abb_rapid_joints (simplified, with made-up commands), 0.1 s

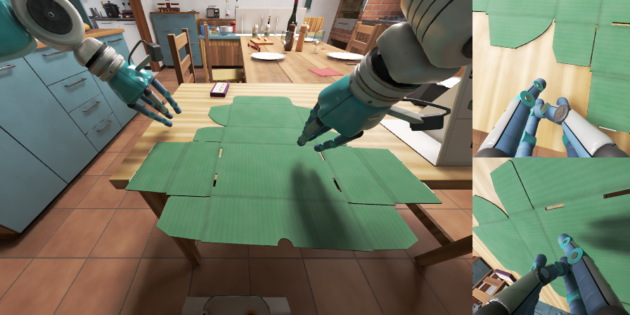R joints 60 48 -74 129 38 -87 -20, 412 -153 835, 48 4 -87, -36 92 -15, 0, tips 0 19 113, 21 0 131, 0 25 131, -18 0 131. L joints 43 45 -42 94 74 -64 92, 521 166 822, 23 -52 -82, -67 -70 25, 0, tips 0 -18 112, 18 0 130, 0 -23 131, -20 0 131. Torso joints 414. Base. Head 0 43. Camera 160 0 1011, 73 0 -68, 0 -100 0
T_ROB_R: MoveAbsJ [59.8,48.3,-74.0,129.2,37.8,-86.6,-20.2], v10, fine, tool0;
T_ROB_R: g_MoveTo 0.0;
T_ROB_R: Set_thumb [0.0,19.2,112.7];
T_ROB_R: Set_index [21.4,0.0,131.3];
T_ROB_R: Set_middle [0.0,24.9,131.4];
T_ROB_R: Set_ring [-18.1,0.0,130.7];
T_ROB_L: MoveAbsJ [43.4,44.7,-42.0,93.9,74.0,-64.2,91.9], v10, fine, tool0;
T_ROB_L: g_MoveTo 0.0;
T_ROB_L: Set_thumb [0.0,-18.1,112.4];
T_ROB_L: Set_index [18.2,0.0,130.5];
T_ROB_L: Set_middle [0.0,-22.6,130.9];
T_ROB_L: Set_ring [-19.9,0.0,131.3];
Set_torso [413.8];
Set_base [0.0,0.0,0.0];
Set_head [0.1,43.0];

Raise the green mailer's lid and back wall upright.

T_ROB_R: MoveAbsJ [60.8,44.1,-78.3,132.1,31.8,-89.4,-21.8], v300, fine, tool0;
T_ROB_R: Set_thumb [0.0,22.7,109.8];
T_ROB_R: Set_index [18.0,0.0,130.7];
T_ROB_R: Set_middle [0.0,21.3,130.6];
T_ROB_R: Set_ring [-18.1,0.0,130.6];
T_ROB_L: MoveAbsJ [41.7,43.6,-38.6,89.8,79.9,-62.3,90.9], v200, fine, tool0;
T_ROB_L: Set_thumb [0.0,-20.1,109.9];
T_ROB_L: Set_index [18.1,0.0,130.5];
T_ROB_L: Set_middle [0.0,-18.5,130.0];
T_ROB_L: Set_ring [-18.2,0.0,131.1];
Set_head [0.0,42.9];
